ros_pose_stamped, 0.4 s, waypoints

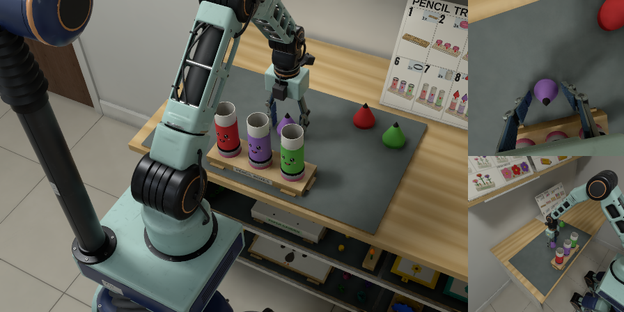R 523 9 38, -1 0 -100, 1 -100 0, 74. Base. Camera -486 -511 1189, 55 38 -74, 50 -86 -8
pose: {position: {x: 0.5227, y: 0.0086, z: 0.0378}, orientation: {x: 1.000, y: 0.003, z: -0.004, w: 0.000}}
gripper: {position: 0.0740}
base: {forward: 0.0000, left: 0.0000, turn_left: 0.000}

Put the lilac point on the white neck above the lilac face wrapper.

pose: {position: {x: 0.5227, y: 0.0086, z: 0.0308}, orientation: {x: 1.000, y: 0.003, z: -0.002, w: 0.000}}
base: {forward: 0.0002, left: 0.0003, turn_left: -0.001}
